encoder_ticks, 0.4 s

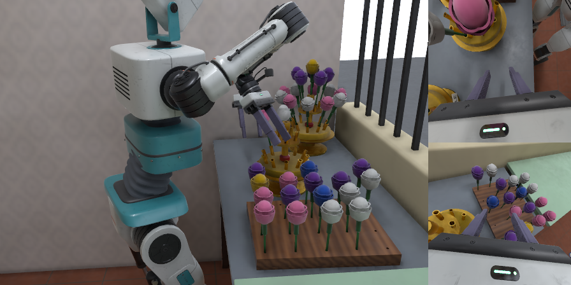R joints 121 5 -120 115 -79 96 -25, 376 -161 253, 23 -63 -74, -86 -49 15, 70. L joints 67 47 -72 88 97 -81 -69, 479 179 141, -11 -40 -91, -96 27 -1, 54. Torso joints 376. Base. Camera -320 -1118 704, 41 84 -36, 89 -45 -3
3423,2101,683,3360,1153,3142,1760,70,2810,2583,1234,3051,3155,1127,1264,54,376,0,0,2048

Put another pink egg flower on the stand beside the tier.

3422,2169,615,3406,1177,3119,1928,70,2811,2583,1234,3052,3155,1126,1265,54,376,0,0,2048
